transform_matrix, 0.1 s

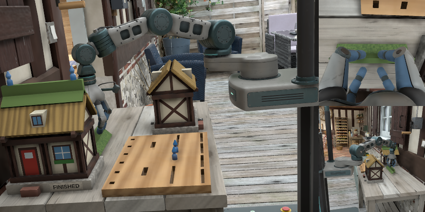R 673 181 74, 1 0 -100, 72 70 0, 48, tips 0 -33 157, 33 0 157, 0 33 157, -33 0 157. Base. Camera 337 1417 460, 8 -96 -25, -99 -5 -10
matrix: -0.697 0.717 0.007 0.673 0.717 0.697 -0.003 0.181 -0.007 0.003 -1.000 0.074; gripper: 0.048; thumb: 0.000 -0.033 0.157; index: 0.033 0.000 0.157; middle: 0.000 0.033 0.157; ring: -0.033 0.000 0.157
base: 0.000 0.000 0.000

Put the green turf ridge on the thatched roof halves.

matrix: -0.694 0.720 0.009 0.673 0.720 0.694 0.000 0.181 -0.006 0.007 -1.000 0.057; thumb: 0.000 -0.034 0.157; middle: 0.000 0.034 0.157; ring: -0.034 0.000 0.157
